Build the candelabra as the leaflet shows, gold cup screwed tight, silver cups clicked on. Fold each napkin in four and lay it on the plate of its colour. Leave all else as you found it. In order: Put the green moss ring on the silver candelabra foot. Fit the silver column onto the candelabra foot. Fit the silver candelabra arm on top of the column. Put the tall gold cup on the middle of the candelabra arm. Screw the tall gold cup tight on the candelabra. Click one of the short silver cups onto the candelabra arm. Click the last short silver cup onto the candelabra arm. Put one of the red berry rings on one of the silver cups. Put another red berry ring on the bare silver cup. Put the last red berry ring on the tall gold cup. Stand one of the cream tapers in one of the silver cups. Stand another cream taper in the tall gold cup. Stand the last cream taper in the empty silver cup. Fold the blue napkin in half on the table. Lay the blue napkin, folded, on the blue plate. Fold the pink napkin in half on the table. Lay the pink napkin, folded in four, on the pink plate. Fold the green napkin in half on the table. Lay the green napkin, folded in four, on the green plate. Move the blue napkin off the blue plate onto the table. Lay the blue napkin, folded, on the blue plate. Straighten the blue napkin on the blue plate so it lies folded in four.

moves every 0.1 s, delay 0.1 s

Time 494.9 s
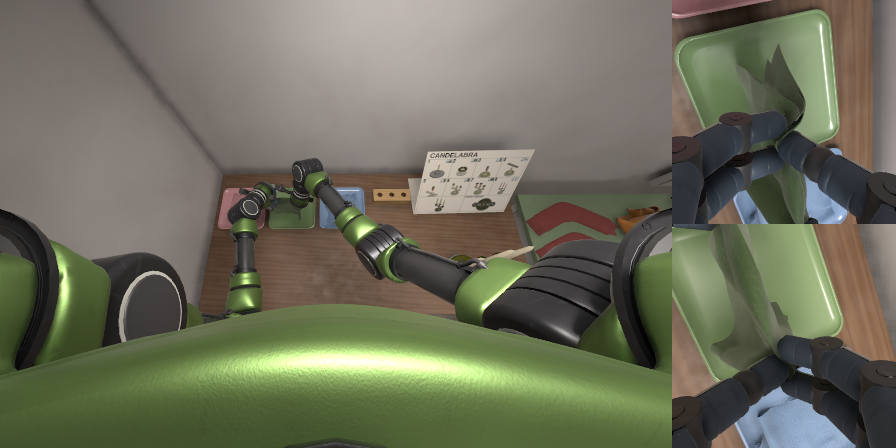C568 R463717364482591538525467591000t500494643i512505644m488504644e528640291 L438715363505593536526464590000t500504641i512493644m488494644e448653244 E500569

R496499524 L495499524504500501500
R498499516503500501500 L497498516503499501500
R499499508 L499498508
R500499503501500500500t500520488i500485492m500483491
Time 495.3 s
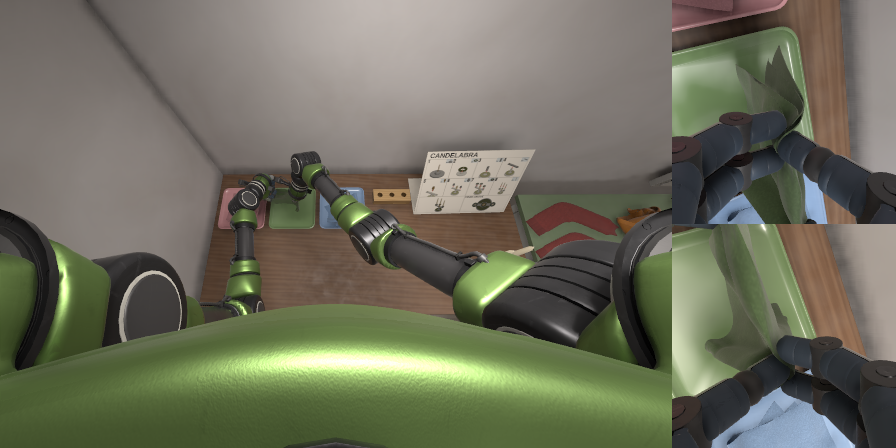C568 R461717372481589542525463589000t500495642i512504644m488504644e524635297 L436715372504592540526460588000t500504641i512493644m488494644e447654251 E500569

Rt500514492i500489495m500488494
Rt500509496i500494498m500492497
hold
hold
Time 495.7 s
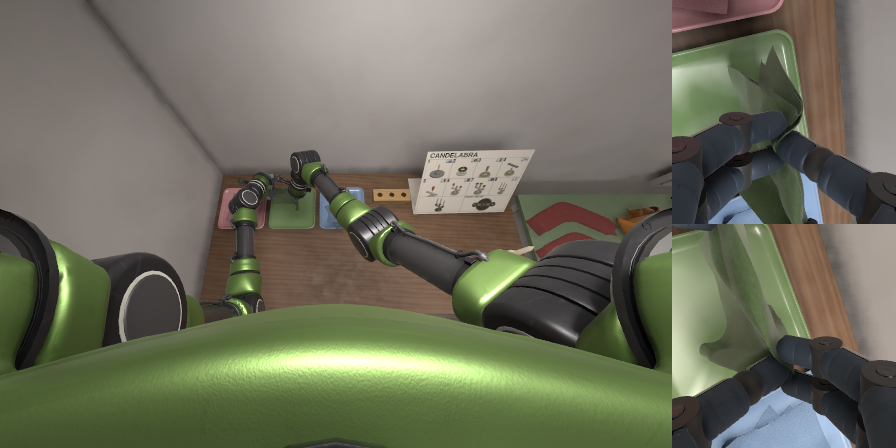C568 R460717374481588543525462589000t500494643i512505644m488504645e523634299 L436715373504591541526460588000t500504641i512493644m488494644e446654252 E500569

Ri500493497
hold
hold
Re502507498 Le499506501
